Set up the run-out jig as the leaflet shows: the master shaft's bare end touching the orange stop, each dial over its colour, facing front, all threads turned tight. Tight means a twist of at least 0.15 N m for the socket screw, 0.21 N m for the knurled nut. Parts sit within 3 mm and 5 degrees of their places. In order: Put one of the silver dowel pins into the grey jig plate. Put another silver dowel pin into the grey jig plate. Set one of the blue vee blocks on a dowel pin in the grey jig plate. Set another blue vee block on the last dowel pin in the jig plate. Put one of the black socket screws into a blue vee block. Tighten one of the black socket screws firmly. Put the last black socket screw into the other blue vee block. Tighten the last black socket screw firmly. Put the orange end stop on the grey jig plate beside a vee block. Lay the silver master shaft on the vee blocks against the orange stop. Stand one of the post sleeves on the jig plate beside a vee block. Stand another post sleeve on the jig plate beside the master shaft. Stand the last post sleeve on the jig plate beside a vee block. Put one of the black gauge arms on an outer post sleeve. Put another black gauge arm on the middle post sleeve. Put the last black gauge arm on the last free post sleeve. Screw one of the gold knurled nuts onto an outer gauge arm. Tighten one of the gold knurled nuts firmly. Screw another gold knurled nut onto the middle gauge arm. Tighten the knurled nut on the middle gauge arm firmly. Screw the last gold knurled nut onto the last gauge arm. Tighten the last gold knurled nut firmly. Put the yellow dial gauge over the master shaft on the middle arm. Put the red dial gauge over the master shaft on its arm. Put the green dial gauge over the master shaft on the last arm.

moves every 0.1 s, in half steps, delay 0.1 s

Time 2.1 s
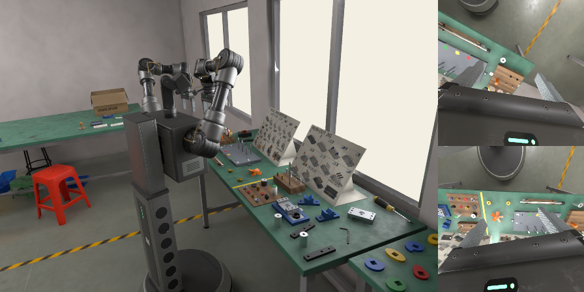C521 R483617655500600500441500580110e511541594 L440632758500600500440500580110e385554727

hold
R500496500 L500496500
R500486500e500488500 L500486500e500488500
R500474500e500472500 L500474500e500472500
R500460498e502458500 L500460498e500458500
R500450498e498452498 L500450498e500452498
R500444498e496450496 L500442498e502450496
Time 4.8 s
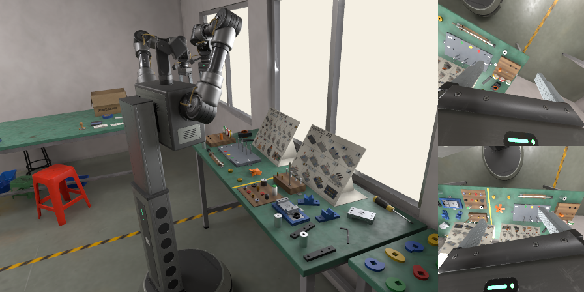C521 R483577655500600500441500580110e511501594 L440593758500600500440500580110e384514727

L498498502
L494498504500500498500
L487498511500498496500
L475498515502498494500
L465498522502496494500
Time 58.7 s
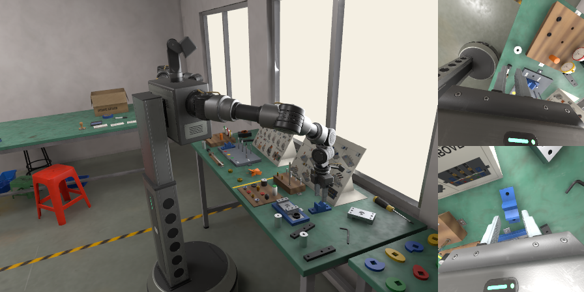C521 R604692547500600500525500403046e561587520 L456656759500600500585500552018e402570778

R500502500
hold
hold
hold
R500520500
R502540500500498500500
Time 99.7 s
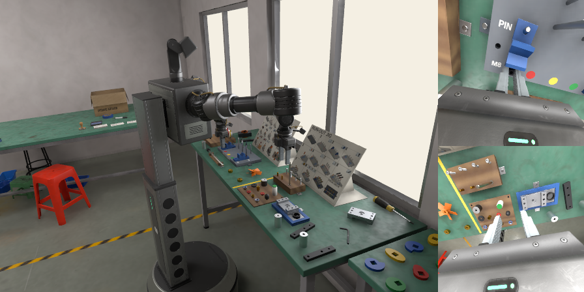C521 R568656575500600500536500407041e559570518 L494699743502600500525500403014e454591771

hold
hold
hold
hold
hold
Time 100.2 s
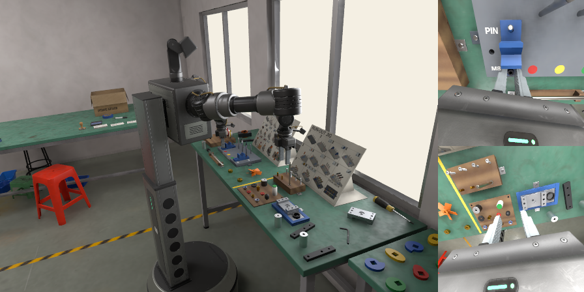C521 R568656574500600500536500407041e559570518 L495699743502600501513500401017e455590771

L500500500
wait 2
L500474500500486500500
L500452500500468500500
L500456500498434500500
L498482500498404500500
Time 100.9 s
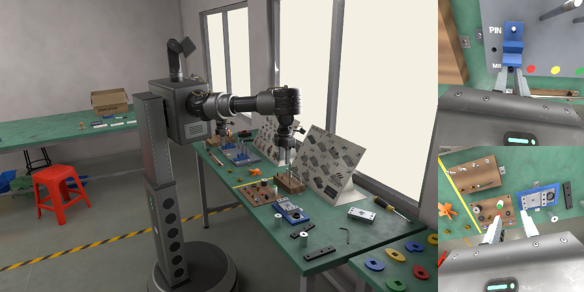C521 R568656575500600500536500407041e559570518 L495693743503600501527500404017e453587772

L498498500498386500500e494510502
L500502500498384500500
L500502500496382498500
L500500500496380498500e490514502
L498500500498382500500
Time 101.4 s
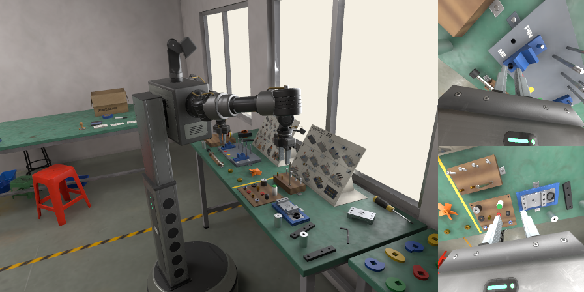C521 R568656574500600500536500407041e559570518 L495692743503600500595498470017e450590773

L500500500498382500500
L500500500498382500500
L500500500498380500500e494508502
L500500500498382498500
L500500500498382498500
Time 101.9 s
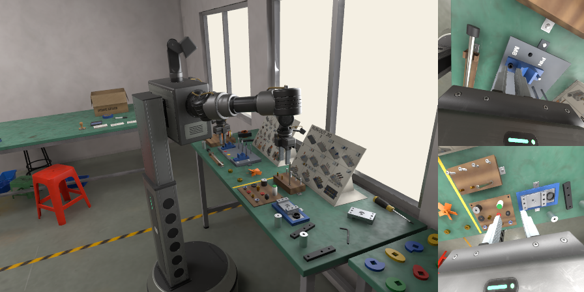C521 R568656574500600500536500407041e559570518 L495692743502600501575498566017e449594773

L500500500496382498500
L500500500496382498500e494510500
L500500500496382500500
L500504500498386500500
L500522500498412500500
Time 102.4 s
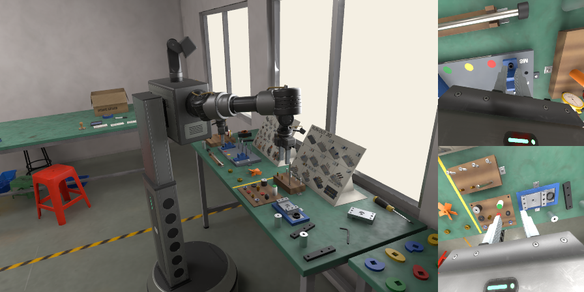C521 R568656575500600500536500407041e559570518 L495692743502600501482500598017e448597773

L498540500498442500500
L500538500498472500500
L500522500500490500483
L502508500
hold
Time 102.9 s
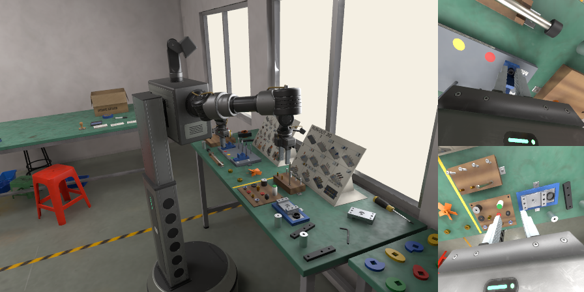C521 R568656575500600500536500407041e559570518 L495699743502600501447500585015e448602772

hold
hold
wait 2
L500500500502544500500e504488502
L500500500502588500500
L500500500502612500500
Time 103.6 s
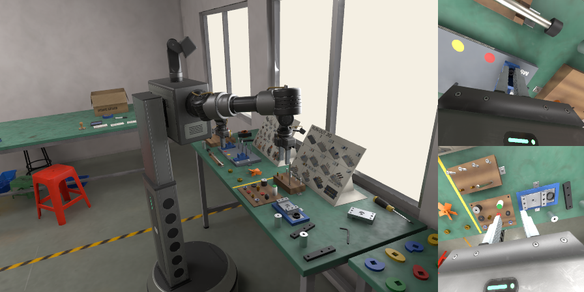C521 R568656574500600500536500407041e559570518 L495699743502600501465500594012e448601772

L500500500502612500500
L500500500504612500500e510482499
L500500500504614500500
L500500500504614502500
L500500500504614502500
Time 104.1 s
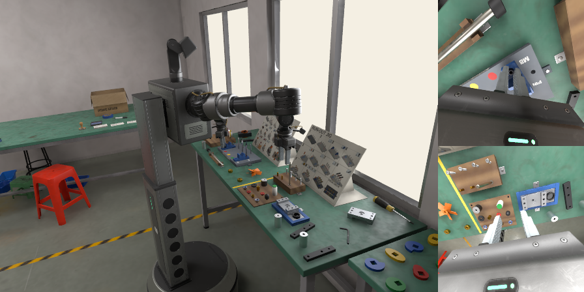C521 R568656574500600500536500407041e559570518 L495699743503600500558498581012e450598772

L500500500504614500500e512484497
L500500500504616500500
L500500500504614500500
L500500500502614500500e512480497
L500500500502612500500
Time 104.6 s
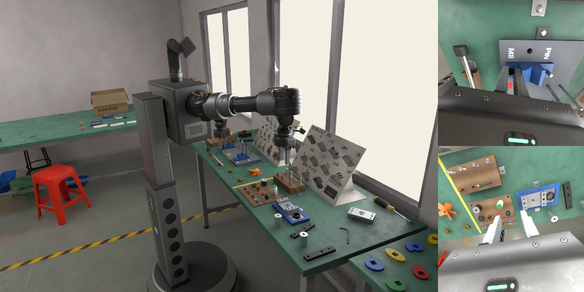C521 R568656574500600500536500407041e559570518 L495699743502600501600498496012e452593771

L500500500502614500500
L500500500504614502500
L500500500504614502500e502498500
L502498500502612500500
L502498500502606500510
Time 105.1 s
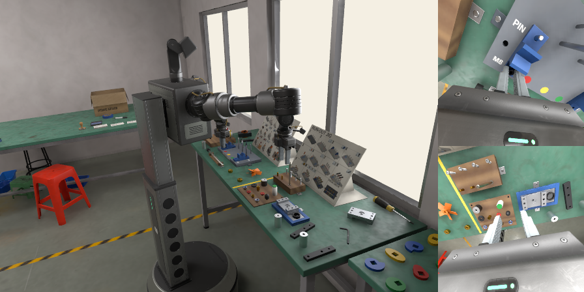C521 R568656574500600500536500407041e559570518 L494699743502600501552500414012e454591771

L502498500502570500504
hold
L502498500500506500500
hold
hold
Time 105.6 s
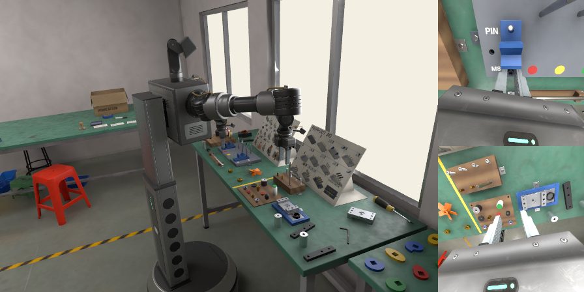C521 R568656574500600500536500407041e559570518 L495699743502600501512501401016e455590771

hold
hold
L500474500500486500500
L500452500500468500500
L500458500498434500500
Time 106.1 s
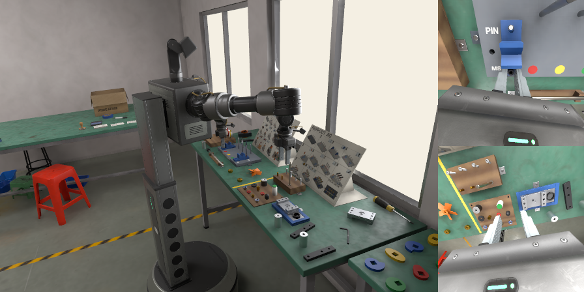C521 R568656575500600500536500407041e559570518 L495695743502600501519501402016e454588771

L498484500498402500500e490500504
L498500500496384500500e494508502
L500502500498384498500
L500500500498382498500
L500498498498382500500
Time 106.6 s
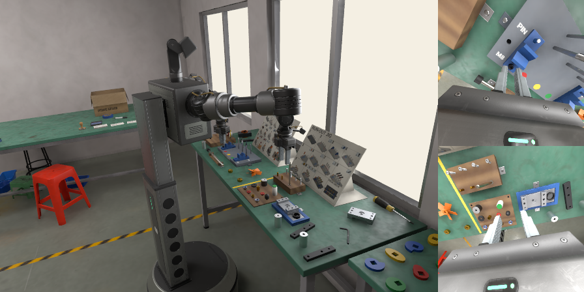C521 R568656575500600500536500407041e559570518 L495692743503600501587498451016e451589772

L498500500496380500500
L500500500498382498500e492510502
L500500500498382498500
L500500500498382500500
L500500500496382500500
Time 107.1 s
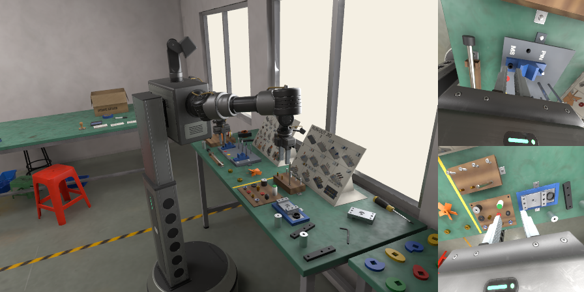C521 R568656575500600500536500407041e559570518 L495692743503600501587497550016e449593773

L500500500496380498500e494512500
L500500500498382498500
L498500500498382500500
L500500500496382500500
L500504500498388498500e496510500
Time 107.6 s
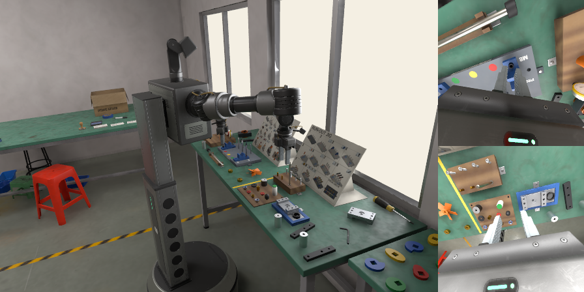C521 R568656574500600500536500407041e559570518 L495692743502600501502499600016e448597773

L500524500498410498500
L500540500498442500500
L500536500498472500500
L500522500500490500484
hold
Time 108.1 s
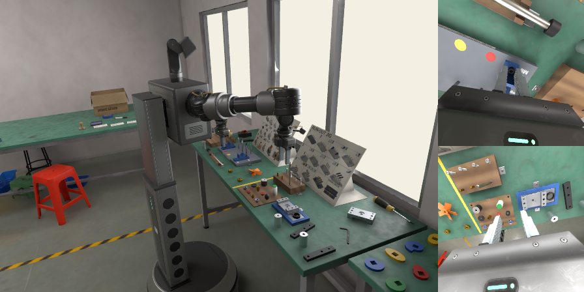C521 R568656574500600500536500407041e559570518 L495698743502600501448501585016e448602772

hold
hold
hold
hold
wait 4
L500498498500544500500
